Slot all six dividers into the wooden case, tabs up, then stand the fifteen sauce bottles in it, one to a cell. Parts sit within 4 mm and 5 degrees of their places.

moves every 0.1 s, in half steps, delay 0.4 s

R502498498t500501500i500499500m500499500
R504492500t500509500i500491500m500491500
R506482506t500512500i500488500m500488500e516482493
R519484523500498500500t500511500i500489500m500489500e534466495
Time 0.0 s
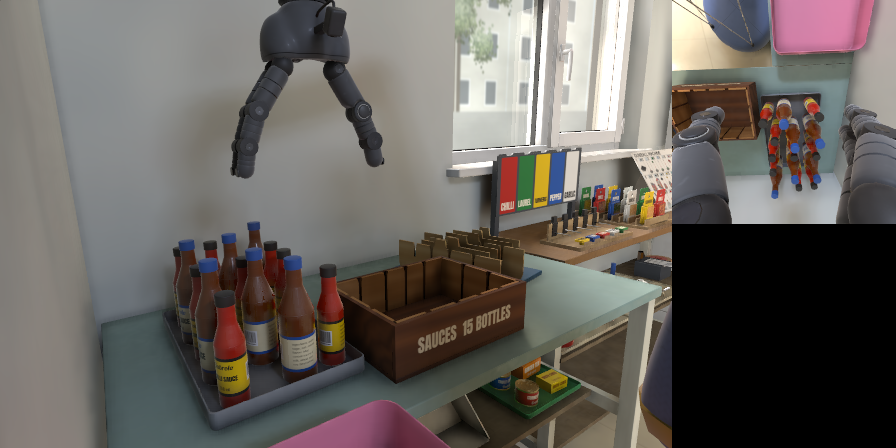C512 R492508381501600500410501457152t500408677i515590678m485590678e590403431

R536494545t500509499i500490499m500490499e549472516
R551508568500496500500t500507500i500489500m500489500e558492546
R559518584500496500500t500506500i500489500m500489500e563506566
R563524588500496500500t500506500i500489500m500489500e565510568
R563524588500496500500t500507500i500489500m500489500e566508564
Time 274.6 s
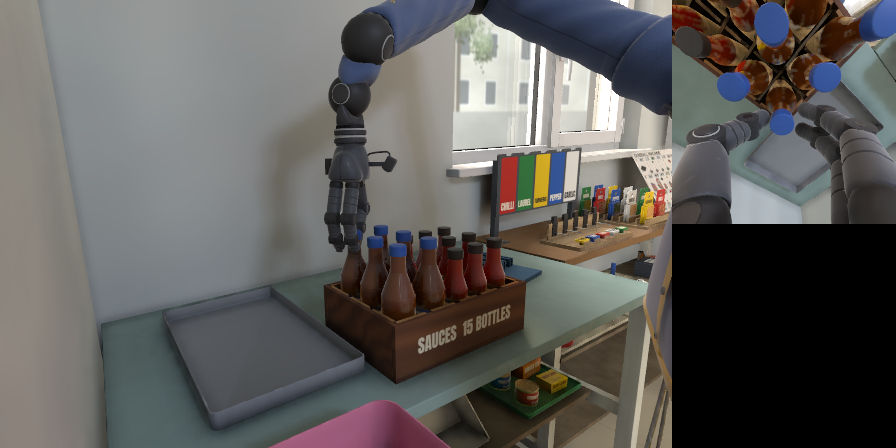C512 R506549438498600497464497407034t500471677i515527678m485527678e586418503

R500484496
R500466496t500496500i500505499m500504500
R504436494t500487500i500513499m500512500e528468491
R512412488t500485500i500514500m500514501e537454485
R527404471t500489500i500511500m500511500e541448480
R542410452502500498500
R556422438t500499500
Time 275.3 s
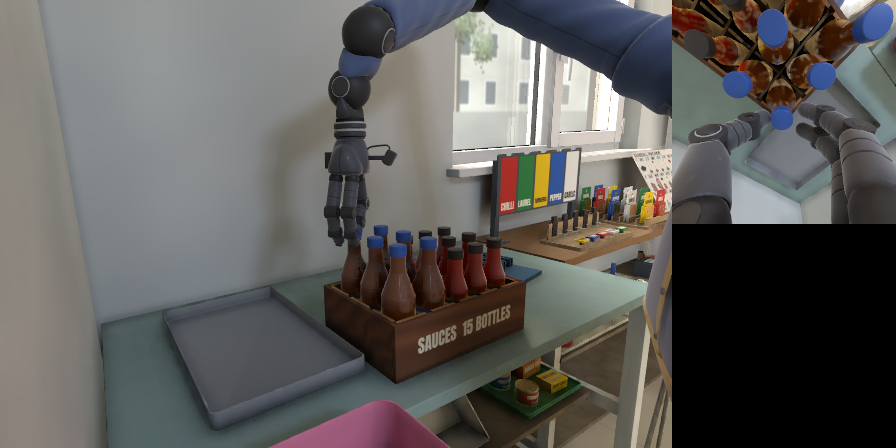C512 R506541438498600497464497407047t500464677i515533678m485533678e589415502

R561432432502500498500e531460477
R563440432502500498500e529462477
R558450438502500496500e523468479
R544476452e510484488
R529502465
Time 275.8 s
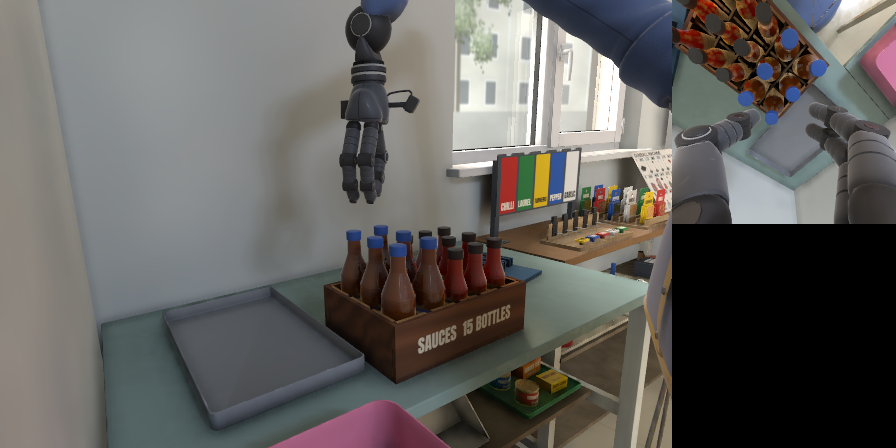C512 R518521426498600499464498407062t500457677i515541678m485542678e599401496

R515516479
R506518490
R502514496
hold
R502500498
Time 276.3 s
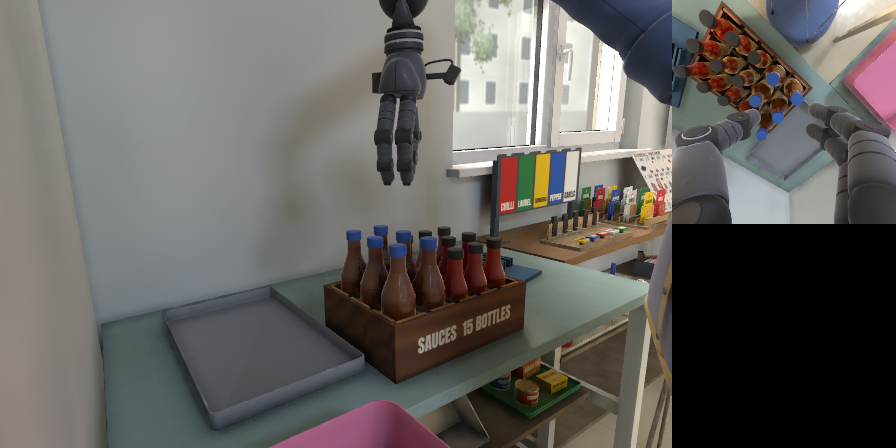C512 R528517416500600500464500407062t500457677i515541678m485542678e601397492

hold
hold
hold
hold
hold
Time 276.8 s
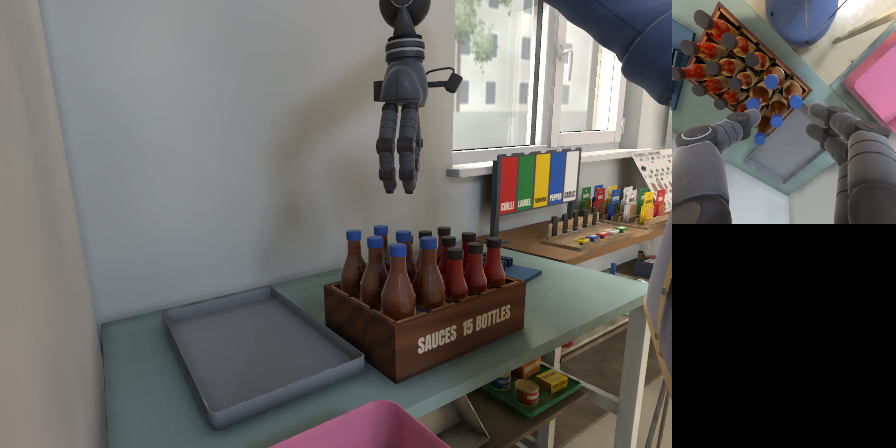C512 R528519416500600500464500407062t500457677i515541678m485542678e600398493

hold
hold
hold
hold
hold
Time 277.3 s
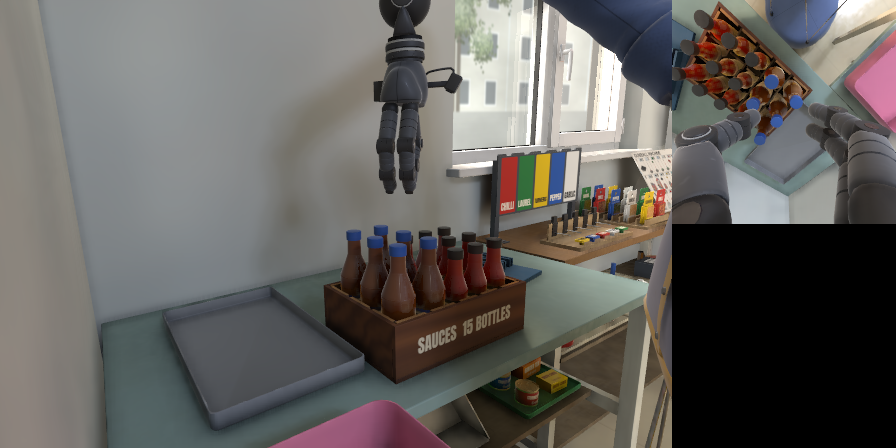C512 R528519416500600499464500407062t500457677i515541678m485542678e600398493

hold
hold
hold
hold
hold
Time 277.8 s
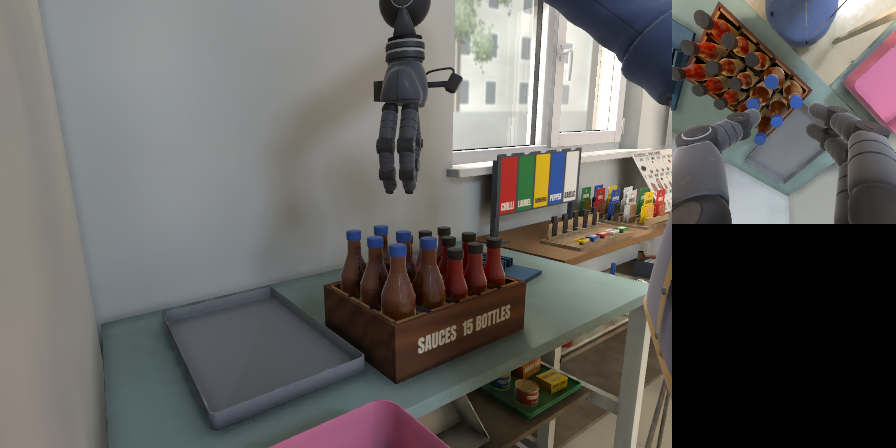C512 R528519416500600499464500407062t500457677i515541678m485542678e600398493

done
